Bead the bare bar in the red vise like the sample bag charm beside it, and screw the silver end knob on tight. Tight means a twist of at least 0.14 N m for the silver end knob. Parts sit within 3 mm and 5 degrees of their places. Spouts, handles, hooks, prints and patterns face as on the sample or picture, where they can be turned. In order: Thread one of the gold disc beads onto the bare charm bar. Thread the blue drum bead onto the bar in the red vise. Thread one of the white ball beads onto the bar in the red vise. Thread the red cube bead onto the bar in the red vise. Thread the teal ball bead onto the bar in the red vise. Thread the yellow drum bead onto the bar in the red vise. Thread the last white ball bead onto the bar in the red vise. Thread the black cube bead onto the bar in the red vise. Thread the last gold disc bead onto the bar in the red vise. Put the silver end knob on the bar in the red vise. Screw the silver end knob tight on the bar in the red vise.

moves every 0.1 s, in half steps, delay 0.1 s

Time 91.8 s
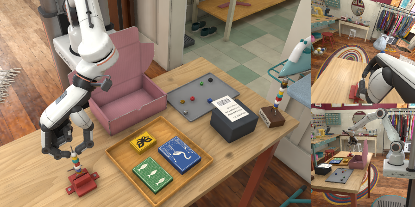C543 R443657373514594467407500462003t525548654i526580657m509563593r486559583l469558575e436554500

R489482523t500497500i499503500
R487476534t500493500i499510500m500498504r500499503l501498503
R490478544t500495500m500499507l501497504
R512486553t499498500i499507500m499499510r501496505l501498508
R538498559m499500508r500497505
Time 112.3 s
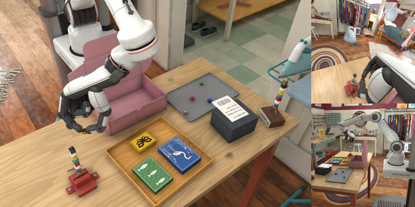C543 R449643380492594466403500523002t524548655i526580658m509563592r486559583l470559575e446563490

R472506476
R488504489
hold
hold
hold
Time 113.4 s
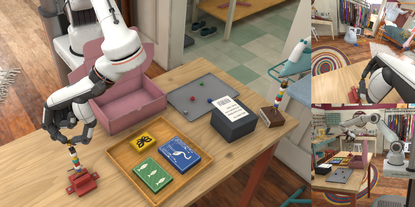C543 R443644373492594466403500523002t524548655i526580658m509563592r486559583l470559575e444565487

R498506501
R498512501
R499514503
R499512503
R499514503
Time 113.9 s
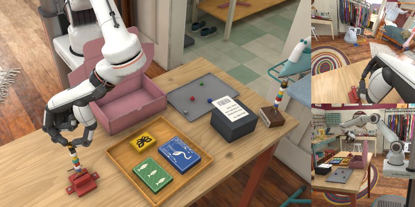C543 R443647373492594466403500523002t524548655i526580658m509563592r486559583l470559575e445566486

R499514503
hold
R499500503
hold
hold
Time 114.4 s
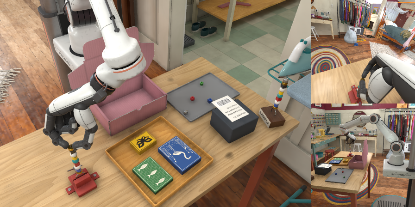C543 R442650373492594466403500523002t524548655i526580658m509563592r486559583l470559575e445566486

Rt501502499i501497498
R501496502t501500500i500499500
Rt500499500i500501500
R499496503t499498500i499502500
R502490512t499497500i499503500
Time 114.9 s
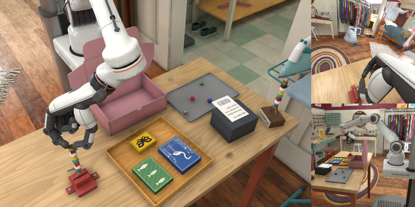C543 R443649373492594466403500523002t525548655i526580658m509563592r486559583l470559575e445566486

R505482526t500494500i499509500m500500503r500498504l500499502
R513476542t500490501i499512499r500496505
R520478552t500494500m499500509r500496505l501497505
R547490556502502499500t500498499m499500508r500498504l501498505
R570504556504504499500m499500508r500500503l501498504
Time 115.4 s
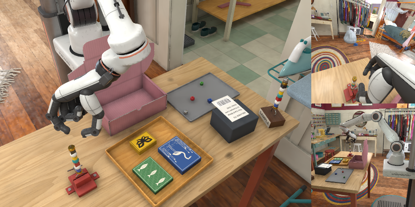C543 R446645383492593465403500523018t524539656i525593657m509563599r486555588l470556579e444561492

R588516552506510498500m500500503l500499503
R594522552507516495500m500500502r500501502l500500503
R598524550510522492500m500499502r500501502
R596524549514526491500r500501502
R596526551516530490500r500501502
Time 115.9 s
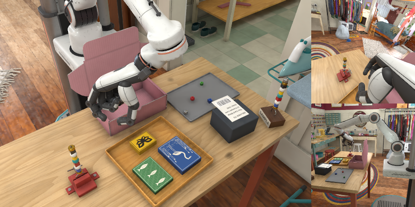C543 R471650397491596472407502536017t524540654i524594657m509562605r486556592l470556584e454564493

R594528556515530488500
R588526558513530489500
R586524563513530489500
R585526568515530488500
R582526571515530488500
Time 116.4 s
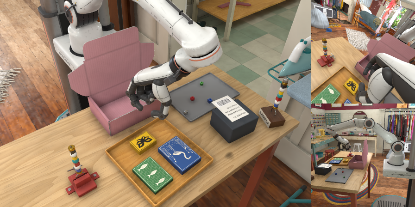C543 R496656414493599486421503562017t524540654i525594657m509561605r486557593l470556584e465577487

R578524572515528488500
R576526577513528489500
R571532577511522490500
R571540575509516490500
R565552570506510494500
